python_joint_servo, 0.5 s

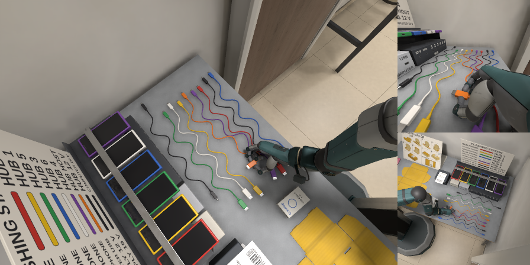R joints -34 80 107 -62 55, 468 315 -3, 10 66 -75, 99 -13 1, 6, tips 18 28 106, 18 57 108, 6 42 73. Torso joints 815. Base. Camera 468 499 719, 27 -16 -95, -64 -77 -5
arm.servo_j([-0.585, 1.403, 1.874, -1.076, 0.965])
arm.gripper.move(0.006)
arm.move_thumb(0.018, 0.028, 0.106)
arm.move_index(0.018, 0.057, 0.108)
arm.move_middle(0.006, 0.042, 0.073)
torso.move(0.815)
base.move(0.000, 0.000, 0.000)

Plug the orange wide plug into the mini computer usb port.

arm.servo_j([-0.591, 1.412, 1.867, -1.072, 0.980])
arm.gripper.move(0.000)
arm.move_thumb(0.018, 0.034, 0.105)
arm.move_index(0.019, 0.054, 0.106)
arm.move_middle(0.006, 0.043, 0.069)
